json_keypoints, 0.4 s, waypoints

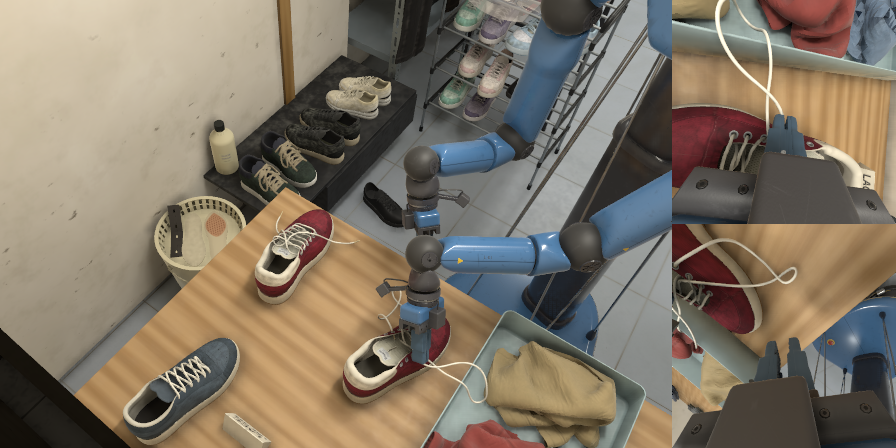R 441 -127 922, 16 44 -88, -41 -79 -47, 13. L 604 53 906, 34 51 -79, 88 12 45, 2. Base. Camera 1045 342 2039, -35 -47 -81, -82 57 2
{"right": {"points": [421.7, -180.1, 1027.6, 447.7, -114.1, 929.4, 434.4, -140.0, 914.0]}, "left": {"points": [563.2, -8.2, 1000.8, 613.2, 54.5, 910.7, 593.9, 51.9, 900.9]}, "base": [0.0, 0.0, 0.000]}

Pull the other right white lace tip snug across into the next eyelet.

{"right": {"points": [422.0, -180.3, 1027.4, 448.0, -114.3, 929.2, 434.6, -140.2, 913.8]}, "left": {"points": [560.4, 6.9, 1003.7, 614.1, 55.5, 907.6, 596.4, 53.2, 898.6]}, "base": [0.1, -0.2, 0.000]}
